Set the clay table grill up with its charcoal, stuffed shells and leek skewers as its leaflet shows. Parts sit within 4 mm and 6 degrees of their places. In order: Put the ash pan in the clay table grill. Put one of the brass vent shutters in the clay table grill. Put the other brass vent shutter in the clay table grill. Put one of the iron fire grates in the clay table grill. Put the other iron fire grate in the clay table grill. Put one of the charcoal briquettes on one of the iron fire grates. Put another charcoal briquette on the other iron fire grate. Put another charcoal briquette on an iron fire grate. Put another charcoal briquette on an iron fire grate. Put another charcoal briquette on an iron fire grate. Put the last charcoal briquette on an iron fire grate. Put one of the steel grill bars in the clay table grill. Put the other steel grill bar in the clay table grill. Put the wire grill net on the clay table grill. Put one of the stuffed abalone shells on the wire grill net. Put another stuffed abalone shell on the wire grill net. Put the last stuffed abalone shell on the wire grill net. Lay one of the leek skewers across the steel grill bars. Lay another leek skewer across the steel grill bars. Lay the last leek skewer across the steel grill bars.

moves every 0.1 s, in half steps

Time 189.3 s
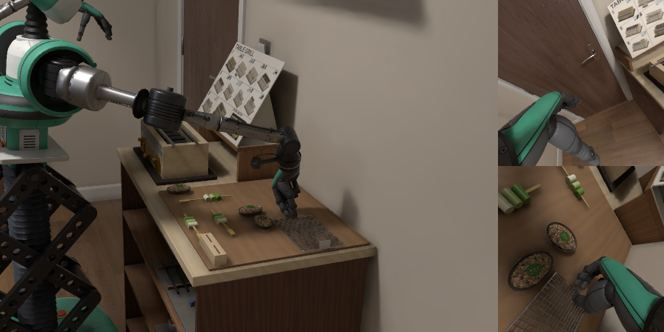C520 R536666628537590475464538585009t515534624i523559626m506559625r490540566l478539560e452590603 L356581821500600500416500446096t515512623i521394624m504394625r487393622l472396602e271568768

Ri500494500m500495500
Rt500504500i500494500m500495500
Rt500504500i500495500m500495500
Rt500499500i500499499m500495500
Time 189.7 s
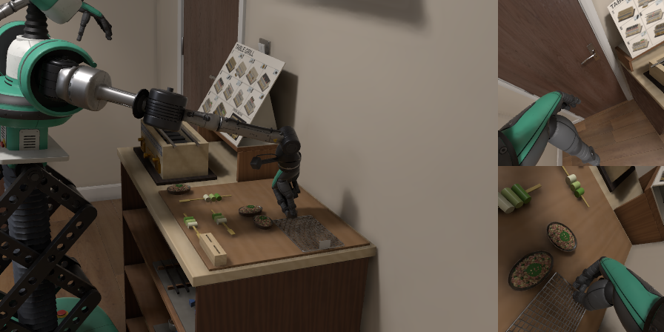C520 R536666628537590475464538585001t515537625i524554627m506553625r490540566l478539560e452590603 L356581820500600500416500446096t515512623i521394624m504394625r487393622l472396602e271568768

Rt501507497i499495497m500498498r500500499l501500499
Rt502516494i498492497m499496497r500500497l501500497
Rt502521492i498490497m499494496
Ri498490496r500500497l501500497
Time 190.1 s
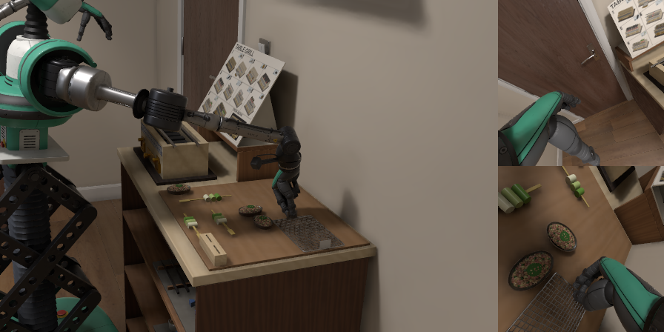C520 R536666628537590475464538585000t515538624i524552626m506551624r490540563l479539557e452590603 L356581820500600500416500446096t515512623i521394624m504394625r487393622l472396602e271568768

R500496500i497490496r500500497l501501497
R500488500r500500497
R495468504r500500497l500500498e500476483
R487440510r500500497l500500498
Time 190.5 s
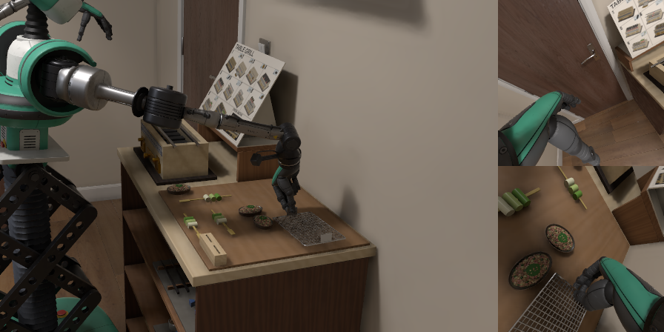C520 R535662628537590475464538585000t515539624i523552626m506551624r490540560l479539554e452588602 L356581820500600500416500446096t515512623i521394624m504394625r487393622l472396602e271568768

R467418524
R445408541
R423416561r500501498l500501499
R412432576
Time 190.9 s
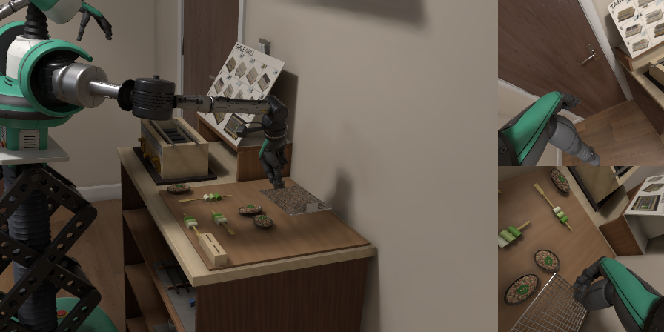C520 R524645637538589475464539585000t515539624i523552626m506551624r490541557l479540552e447580590 L356580820500600500416500446096t515512623i521394624m504394625r487393622l472396602e271568768

R405448585501500502500e480478465
R404458593t501519492r499501499l500501499e488482481
R402464595e495486493
R403468597e501488504
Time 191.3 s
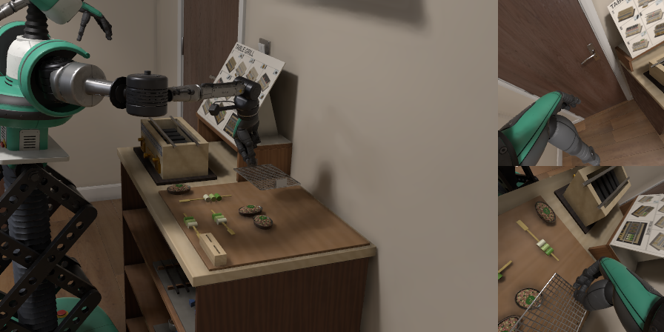C520 R505637655537589475464538585000t515539624i523552626m506552624r490542556l478541551e444577585 L356580820500600500416500446096t515512623i521394624m504394625r487393622l472396602e271568768

R404472599r500502499e508488514
R405476603e518486529
R406478604
R409482606
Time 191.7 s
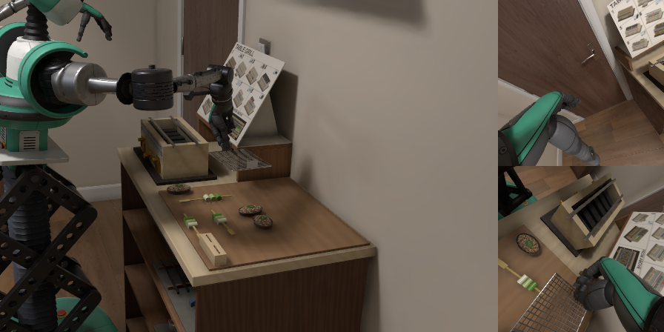C520 R486633675537589475464538585000t515539624i523552626m506552624r490543556l478541551e447574589 L356581820500600500416500446096t515512623i521394624m504394625r487393622l472396602e271569768

R412478609
R411484607
R411484607e526478582
R415486610e523476596
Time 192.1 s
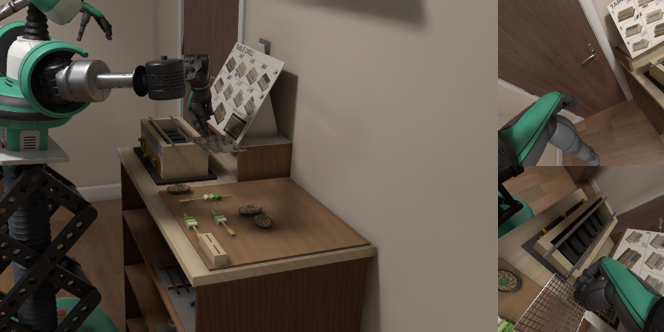C520 R468629697537589475465538585000t515539624i523552626m506552624r490543556l478541551e453571604 L356580820500600500416500446096t515512623i521394624m504394625r487393622l472396602e271568768

R418486613e518474605
R418492613e512480610
R421490614e503484615
R421490616t500518493i498489496m500495498e494486619
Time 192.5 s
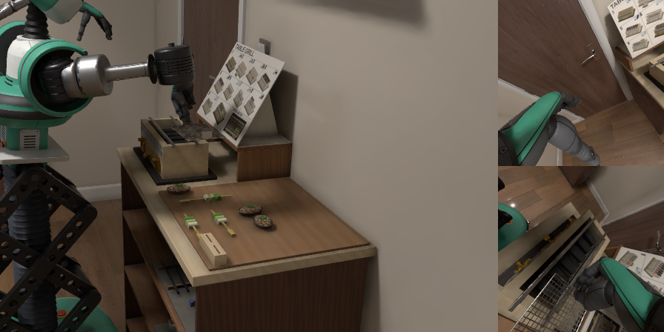C520 R454628716537589475465538585000t515539624i523552626m506552624r490543556l478541551e455566626 L356580821500600500416500446096t515512623i521394624m504394625r487393622l472396602e271568768

R422492617e483490625
R425494619e473494625
R430496621e462502625
R433498622e449506626
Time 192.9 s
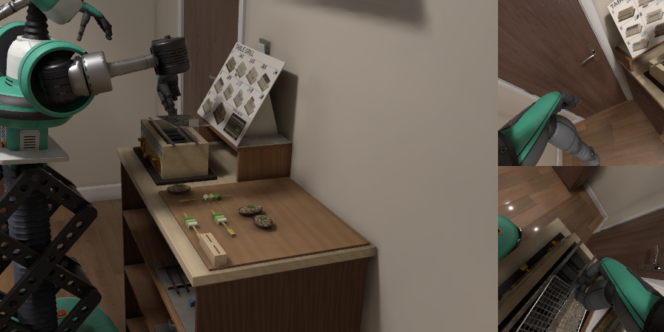C520 R437627743537589475465539585000t514539624i523552626m506552625r490543556l478541551e450565651 L356580821500600500416500446096t515512623i521394624m504394625r487393622l472396602e271568768

R438504620e439510621
R444510617501500497500e431528614
R458516599e437542590
R472518569e452548562
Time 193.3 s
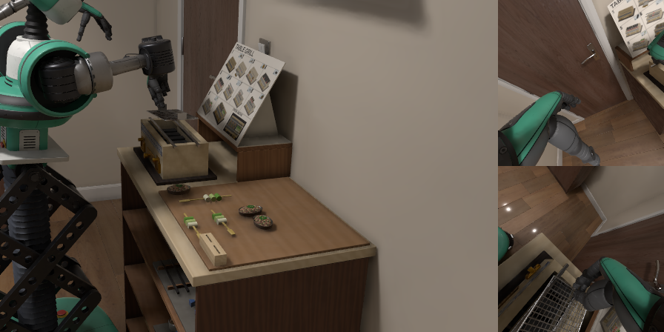C520 R426629765537589474465539585000t514539624i523552626m506552625r490543556l478541551e437570674 L356581821500600500416500446096t515512623i521394624m504394625r487393622l472396602e271568768

R490512539e472534533
R499508513
hold
hold
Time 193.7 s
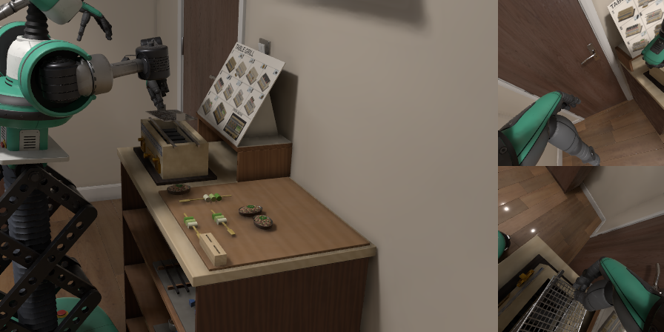C520 R425630768538589475465538585000t514539624i523551626m506552625r490543556l478541551e433575678 L356581820500600500416500446096t515512623i521394624m504394625r487393622l472396602e271568768

hold
R500502500503506501500
R500506500505514502500
R501514497508516503500
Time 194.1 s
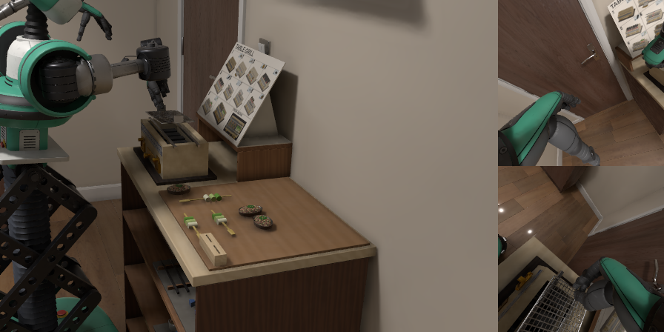C520 R425631768535590475470536588000t514539624i523551626m506552625r490543556l478541551e434575677 L356581821500600500416500446096t515512623i521394624m504394625r487393622l472396602e271568768

R501520497507514501500
R499524498
R500522500502504499500
R500516500
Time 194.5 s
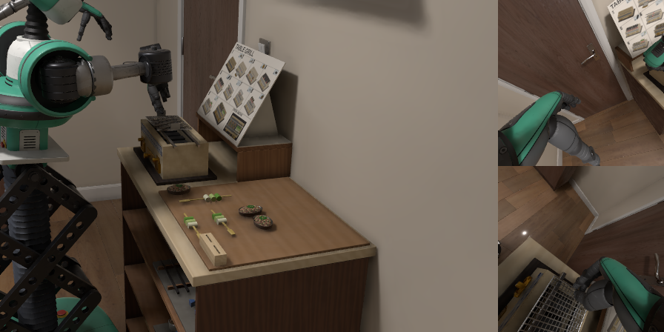C520 R425636768533591476474533591000t514539624i523551626m506552625r490543556l478541551e435577676 L356581821500600500416500446096t515512623i521394624m504394625r487393622l472396602e271568768

R500510500
R499504498498500501500
Rt502519492
hold
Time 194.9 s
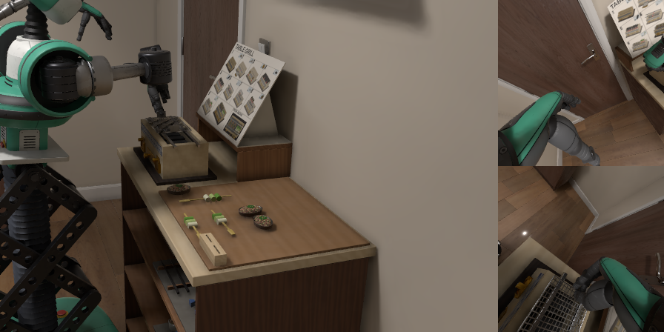C520 R425637768533591476474533591000t514539624i523551626m506552624r490543556l478541551e435578676 L356581820500600500416500446096t515512623i521394624m504394625r487393622l472396602e271568768

hold
R500502500500500500500t501510497i499495498m500498499
Rt500500501i500501500m500500501
Rt500499500m500501500
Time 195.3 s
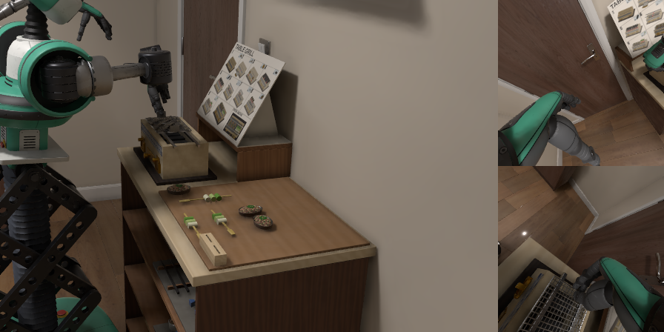C520 R425637768533591476474533591000t514537625i523552626m506552625r490543556l478541551e435578676 L356581820500600500416500446096t515512623i521394624m504394625r487393622l472396602e271568768

Rt500499499i500502500m500502500
Rt500499499i500502500m500503499
Rt500498500i500503500m500503500
Rt500497500i500504500m500503500
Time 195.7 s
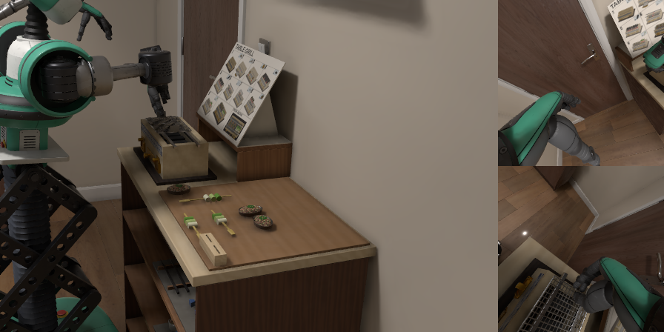C520 R425637768533591476474533591005t514535624i523555626m506556624r490543556l478541551e435578676 L356581821500600500416500446096t515512623i521394624m504394625r487393622l472396602e271568768

Rm500503500r500499501l500500501
Rt501500500i500504500m500503501r500498504l500500503
Rl500499503
R500496500r500499506l501498505
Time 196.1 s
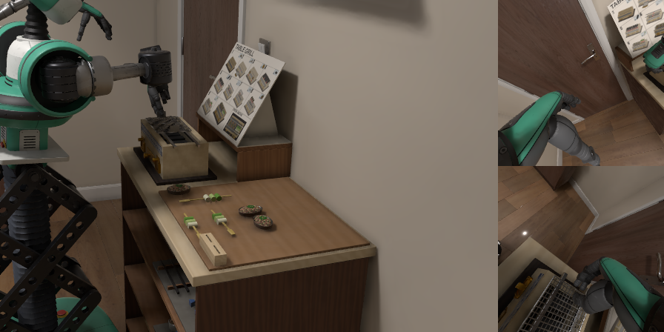C520 R425637768533591476474533591009t514534624i523559626m506559625r490541559l478541554e435578676 L356581821500600500416500446096t515512623i521394624m504394625r487393622l472396602e271568768

R498490501l500499503
R494480502r500500504l500500503
R493466503501504502500r500500502l500500502
R499456492503512503500r500500502
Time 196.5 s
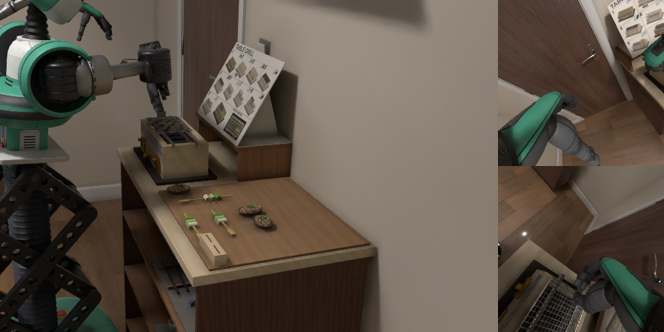C520 R424632768532592476475533591009t514534624i523559626m506559625r490541564l478540558e435577676 L356581821500600500416500446096t515512623i521394624m504394625r487393622l472396602e271568768

R514452471504524505500l501500501
R535458443507536506500r500499501l501500501
R551470417510546509500r500499501
R559484405510546509500l500499501
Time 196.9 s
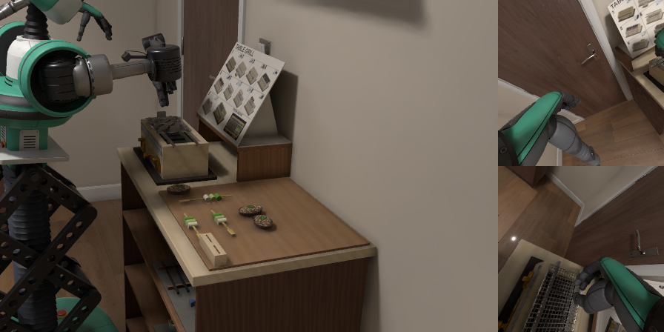C520 R431625756521594475498526596009t514534624i523559626m506559625r490540566l479540559e443573666 L356581821500600500416500446096t515512623i521394624m504394625r487393622l472396602e271568768

R558494403507538508500
R547498419504526505500
R534500441501514504500
R518500465499506503500
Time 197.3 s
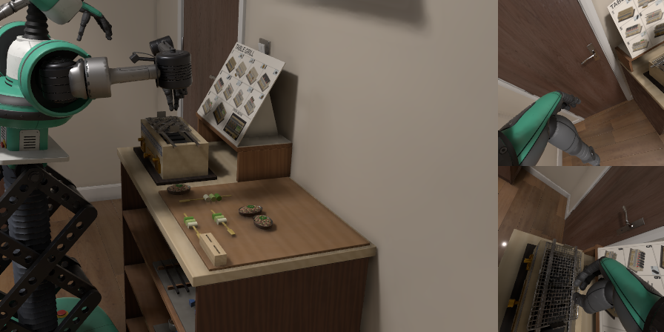C520 R439625742514596475513523596009t514534624i523559626m506559625r490540566l479539560e452574649 L356580820500600500416500446096t515512623i521394624m504394625r487393622l472396602e271568768

hold
R501500497
hold
hold
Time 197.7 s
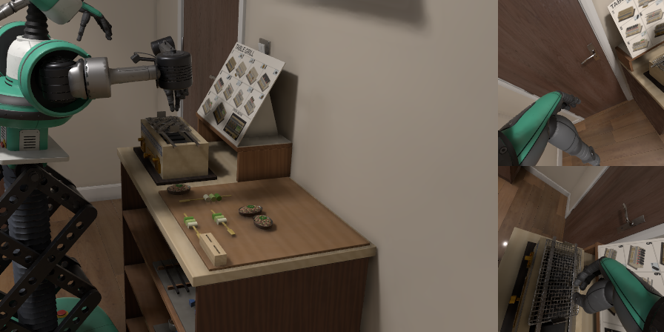C520 R440625741514596475513524596009t514534624i523559626m506559625r490540566l479539560e453574647 L356581821500600500416500446096t515512623i521394624m504394625r487393622l472396602e271568768

B499500500
B491501500
B476503500
B460505499
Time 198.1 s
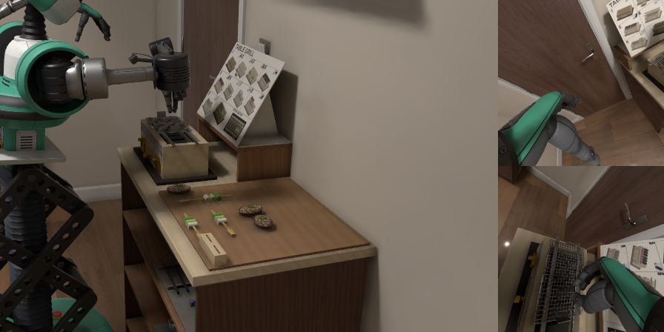C520 R436626739513596474513524596009t514534624i523559626m506559625r490540566l479539560e449574645 L353581819499600499415499447096t515512623i521394624m504394625r487393622l472396602e268568766

B451507499
B449507499
B457506500
R507504501500500500500 B472504500
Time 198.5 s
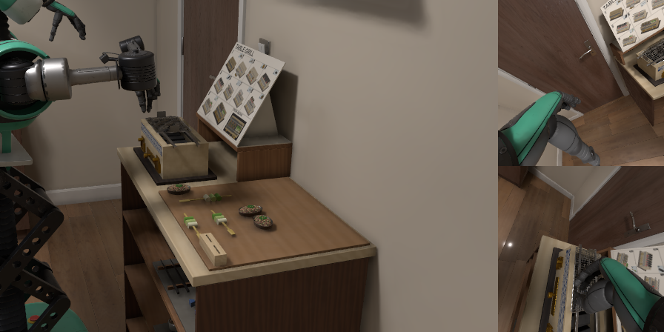C520 R418624730515596475514523596009t514534624i523559626m506559625r490540566l479539560e432574637 L333580810501600500415501447096t515512623i521394624m504394625r487393622l472396602e250568758

hold
R516508507
hold
hold
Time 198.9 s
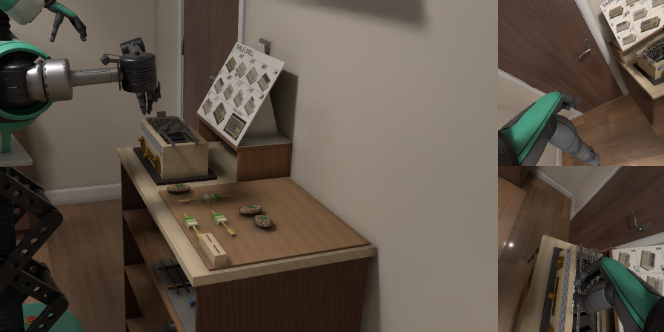C520 R418626730514596474514524596009t514534624i523559626m506559625r490540566l479539560e429574636 L334581810500600500415499447096t515512623i521394624m504394625r487393622l472396602e248568757

hold
hold
hold
hold
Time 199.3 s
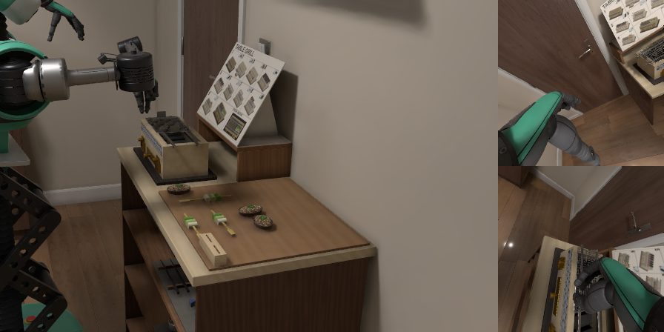C520 R416625730514596475514523596009t514534624i523559626m506559625r490540566l479539560e429574636 L332580810500600500415500447096t515512623i521394624m504394625r487393622l472396602e247568757

hold
hold
R506498483t501498500i501501500m500502500
R519500462t501493500i501507500m500508500
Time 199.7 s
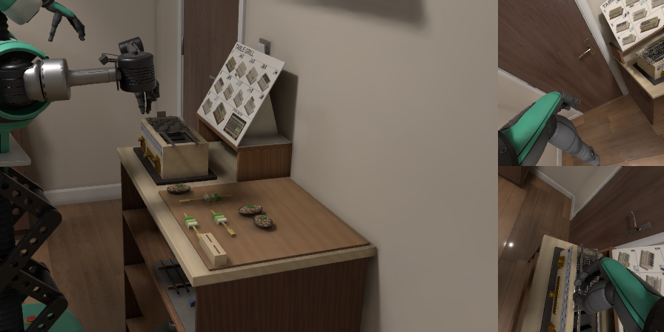C520 R418625728514596474514524596011t515533624i524560626m506560625r490540566l479539560e429574635 L333581810500600500415500447096t515512623i521394624m504394625r487393622l472396602e248568757

R539504431503508501500t500488500i500512500m500513500
R555508405505516502500t500484500i500516500m500516500
R564512386508530503500t500482500i500517500m500517500e512508374
R568514380510542504500t500482500i500518500m500517500e501508368
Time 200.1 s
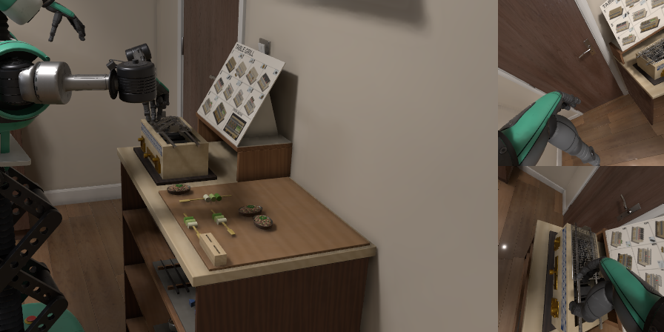C520 R428627709509597477527520594051t515514624i524580626m506580625r490540566l479539560e433576616 L333581810500600500415500447096t515512623i521394624m504394625r487393622l472396602e248568757

R567518378512550504500t500482500i500517500m500517500e489510364
R567522378512552504500t500486500i500513500m500513500
R566528381512554504500
R565538383514554503500
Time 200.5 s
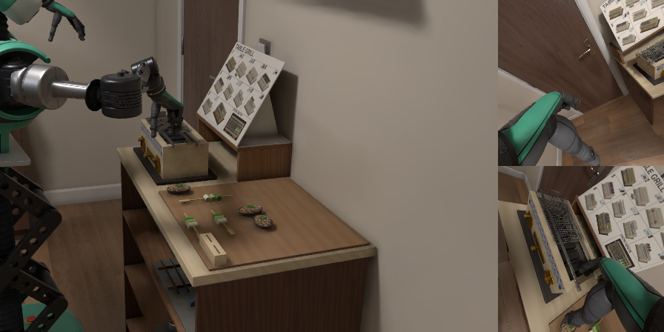C520 R440631688501599484555513583082t515498624i524595626m506595626r490540566l479539560e429579590 L333581810500600500415500447096t515512623i521394624m504394625r487393622l472396602e248568757

R561552389514554499500
R555566396514554497500
R544582416512552497500
R533590437511548496500
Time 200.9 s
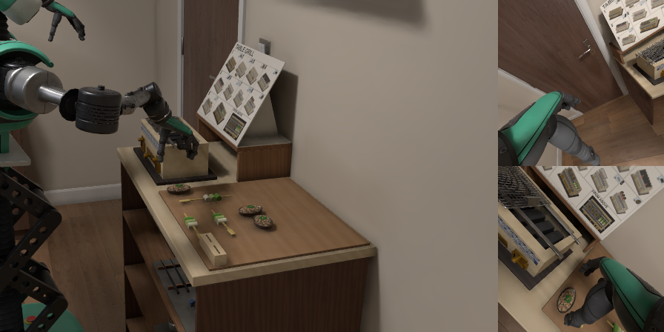C520 R452646667498600496584504554083t515497624i524596626m506596625r490540566l479539560e419583572 L333580810500600500415500447096t515512623i521394624m504394625r487393622l472396602e248568757

R520580464509536496500
R510558483507524497500e498512501
R504530494503512497500e503500503
Re503496503
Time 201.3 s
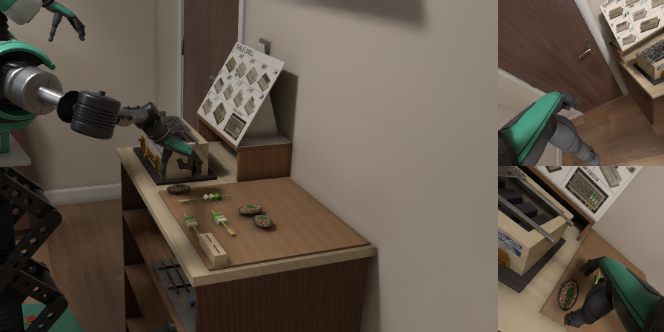C520 R454656663500600500591500541083t515497624i524596626m506596625r490540566l479539560e418586570 L333581810500600500415500447096t515512623i521394624m504394625r487393622l472396602e248568757

R498500501
hold
hold
R500508500499502503500
R499516503499504503500
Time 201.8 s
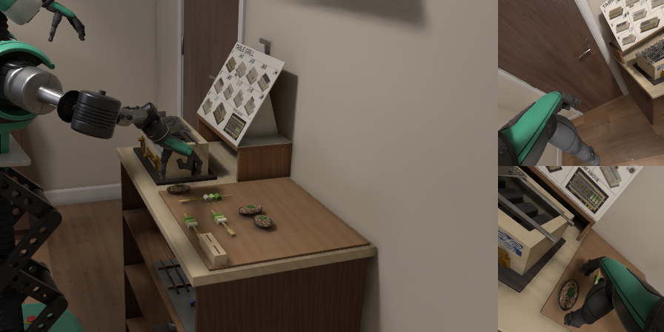C520 R454656663500600500591500541083t515497624i524596626m506596625r490540566l479539560e418586571 L333581810500600500415500447096t515512623i521394624m504394625r487393622l472396602e248568757

R499528503500504500500
R498536501500504500500
R500540500
R500538500
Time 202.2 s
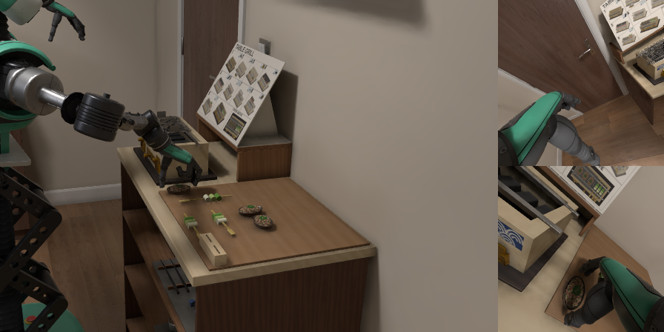C520 R453663664499600500592501538083t515497624i524596626m506596625r490540566l479539560e419588573 L333581810500600500415500447096t515512623i521394624m504394625r487393622l472396602e248568757

R500526500
R500516500
hold
hold
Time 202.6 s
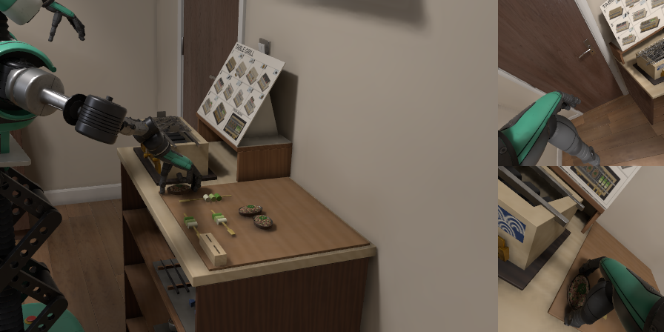C520 R453667664499600500592501538083t515497624i524596626m506596625r490540566l479539560e420589574 L333581810500600500415500447096t515512623i521394624m504394625r487393622l472396602e248568757

hold
Rt500505500i500497500m500495500
hold
Rt500505500m500495500
Rt500504500i500497500m500495500
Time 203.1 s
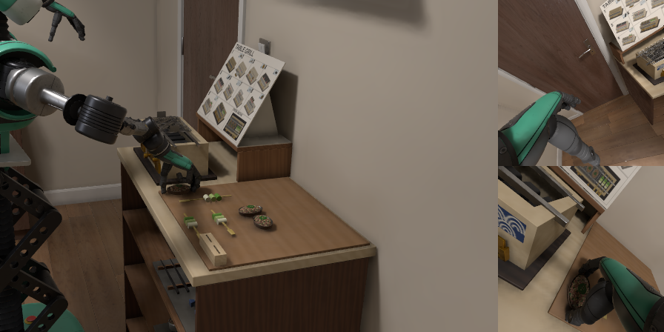C520 R453667664499600500592501538074t515502624i524593626m506591625r490540566l479539560e420589574 L333581810500600500415500447096t515512623i521394624m504394625r487393622l472396602e248568757

Rt500504500m500495500
Rt500504500i500497500m500495500
Rt500504500i500497500m500495500
Rt500499500m501500500
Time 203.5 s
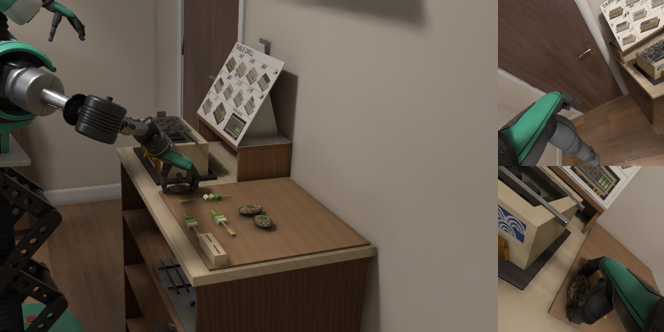C520 R453667664499600500592501538066t515506624i524589626m506586626r490540566l479539560e420589574 L333581810500600500415500447096t515512623i521394624m504394625r487393622l472396602e248568757

Ri500497500
Rm500501500
Ri500497500
Ri500497500
Ri500502500
Rt500505500i500501499m500498499
Rt500510500i500498500m500495499r500501498l501501498
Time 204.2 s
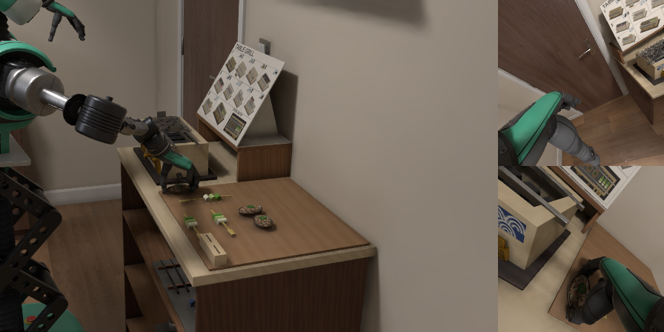C520 R453667664499600500592501538066t515505624i524587625m506586625r490540566l479539559e420589574 L333581810500600500415500447096t515512623i521394624m504394625r487393622l472396602e248568757

Rt500513500i499495500m500494499r500500497
R500496500t500510500r500500497l501500497
R500488500t500511500i499494500m500492500r500500497l500500498
R500466500r500500497l500500498
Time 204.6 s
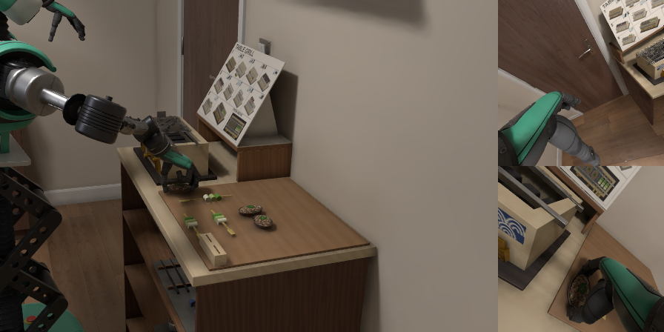C520 R453666664499600500592501538063t515507624i523586626m506585625r490540562l479540556e420589574 L333581810500600500415500447096t515512623i521394624m504394625r487393622l472396602e248568757

R500438504i500494500m500492499r500500497l500500498
R495410515r500500497l500501498
R491392532
R486390555t501512500m500493499r500501497l500501498
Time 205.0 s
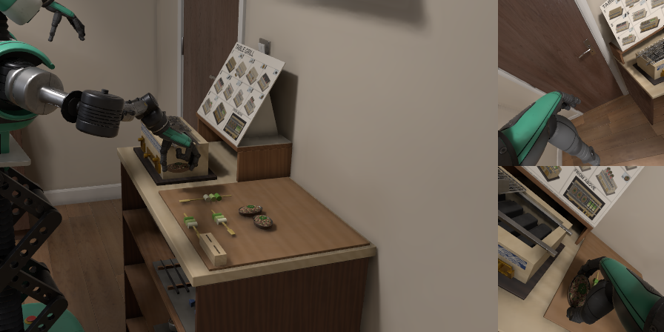C520 R452648668499600500592501538063t515507625i524585626m506585625r490540559l479541554e420586573 L333580810500600500415500447096t515512623i521394624m504394625r487393622l472396602e248568757

R480400579e539478566
R476420600e548476588
R473436614500498500500r499501499l500501498
R469454622
